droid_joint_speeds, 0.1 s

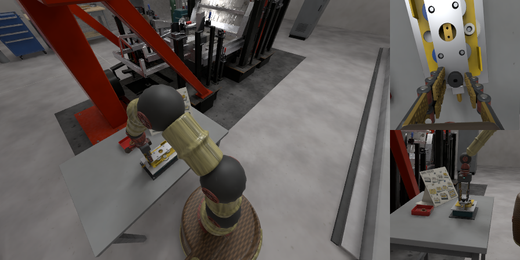R joints -9 11 35 96 0 37 102, 547 85 130, 0 0 -100, -100 5 0, 36. Torso joints 257. Base. Camera 35 142 923, 47 -42 -77, -66 -75 0

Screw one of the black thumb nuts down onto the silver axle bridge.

[-0.01, -0.01, 0.00, 0.00, -0.04, 0.00, -2.05, 0.72, 0.000, 0.000, 0.000, 0.00]
